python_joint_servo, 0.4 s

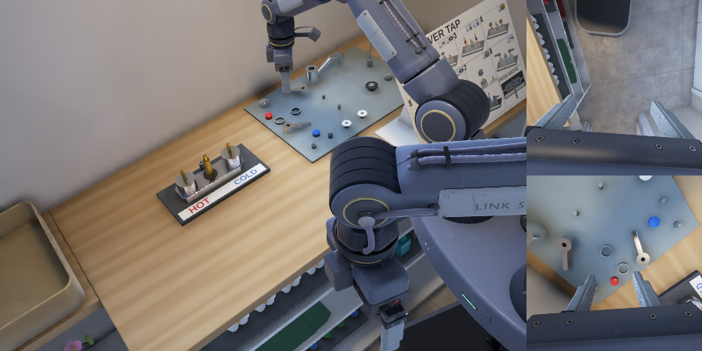R joints 61 32 -17 72 6 58 -54, 225 -700 130, 3 1 -100, 37 93 2, 54. L joints -27 17 -3 85 -17 87 27, 427 127 382, 0 0 -100, 0 100 0, 110. Torso joints 570. Base. Camera 591 428 974, -15 -69 -71, -93 35 -14
right.servo_j([1.057, 0.550, -0.292, 1.259, 0.099, 1.014, -0.948])
right.gripper.move(0.054)
left.servo_j([-0.477, 0.297, -0.044, 1.475, -0.303, 1.524, 0.471])
left.gripper.move(0.110)
torso.move(0.570)
base.move(0.000, 0.000, 0.000)

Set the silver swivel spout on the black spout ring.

right.servo_j([1.288, 0.670, -0.203, 1.032, 0.123, 1.106, -1.397])
